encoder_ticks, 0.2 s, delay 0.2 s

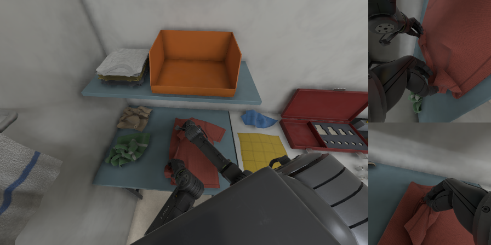R joints 4 14 -12 91 -15 -50 78, 551 -240 815, 39 27 -88, 68 -73 8, 0, tips 11 44 101, 19 47 106, 3 50 106, -11 41 103, -23 43 92. L joints -1 -5 -63 96 -46 -81 21, 336 -81 834, 26 45 -85, -87 50 1, 29, tips 12 -19 105, 18 -61 105, 3 -60 105, -11 -61 102, -23 -62 92. Torso joints 812. Base. Head -26 52. Camera 120 -35 1475, 56 -27 -78, -43 -90 0
2096,2206,1908,3082,1883,1474,2935,0,11,44,101,19,47,106,3,50,106,-11,41,103,-23,43,92,2035,1990,1332,3145,1523,1125,2286,29,12,-19,105,18,-61,105,3,-60,105,-11,-61,102,-23,-62,92,812,0,0,2048,1755,2634

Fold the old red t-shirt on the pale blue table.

2096,2206,1908,3082,1883,1474,2935,0,15,54,96,17,34,101,4,42,102,-11,41,103,-23,43,92,2018,2040,1428,3304,1707,1138,2221,44,12,-11,104,18,-67,105,3,-68,105,-11,-68,102,-23,-70,92,812,0,0,2048,1756,2634
